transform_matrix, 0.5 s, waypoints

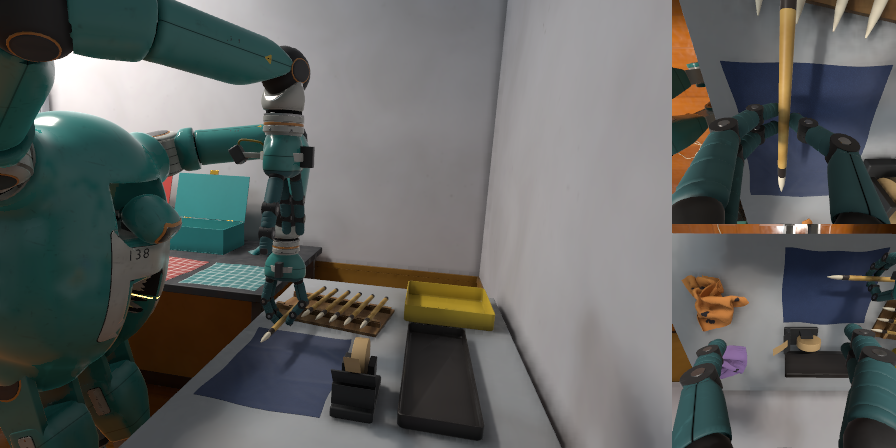R 463 -164 292, 0 0 -100, 0 100 0, 126, tips 0 -75 146, 12 74 147, -12 74 147. L 406 80 57, 1 -1 -100, 99 -11 1, 6, tips 0 12 145, 12 -11 146, -12 -11 147. Base. Camera 640 -789 420, -15 98 -17, 99 15 5
right matrix: -1.000 0.000 0.002 0.463 0.000 1.000 -0.001 -0.164 -0.002 -0.001 -1.000 0.292; gripper: 0.126; thumb: 0.000 -0.075 0.146; index: 0.012 0.074 0.147; middle: -0.012 0.074 0.147
left matrix: 0.109 0.994 0.009 0.406 0.994 -0.109 -0.006 0.080 -0.005 0.010 -1.000 0.057; gripper: 0.006; thumb: 0.000 0.012 0.145; index: 0.012 -0.011 0.146; middle: -0.012 -0.011 0.147
base: 0.000 0.000 0.000

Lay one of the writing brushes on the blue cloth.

right matrix: -1.000 0.000 0.001 0.463 0.000 1.000 0.000 -0.164 -0.001 0.000 -1.000 0.292
left matrix: 0.070 0.998 0.008 0.416 0.998 -0.070 -0.011 0.002 -0.011 0.008 -1.000 0.045; gripper: 0.000; thumb: 0.000 0.005 0.142; index: 0.012 -0.006 0.144; middle: -0.012 -0.005 0.144
